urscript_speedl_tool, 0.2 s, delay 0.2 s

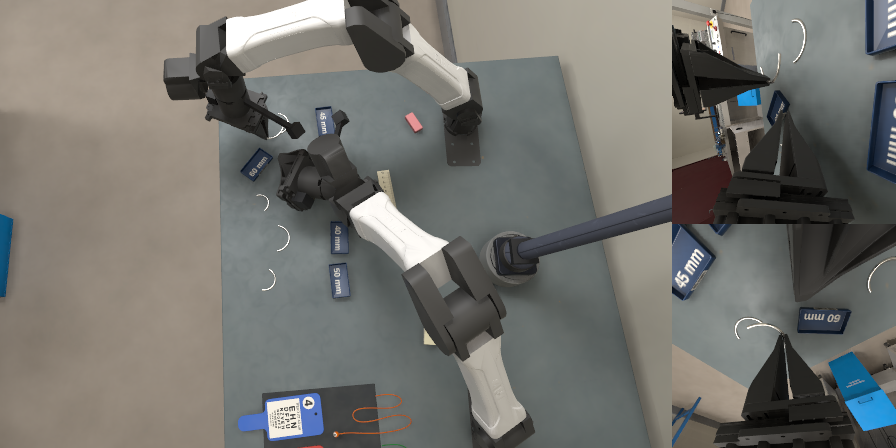R -144 868 424, -1 100 -1, -37 -1 -93, 4. L -104 876 378, -77 55 32, 50 84 -22, 5. Camera 1706, 0 96 26, 100 0 0

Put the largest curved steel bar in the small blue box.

speedl(in_tool([0.002, 0.055, -0.006, -0.01, -0.03, -0.66]), a=5) # right
rq_move(244) # right
speedl(in_tool([0.000, 0.000, 0.000, 0.00, 0.00, 0.00]), a=5) # left
rq_move(236) # left
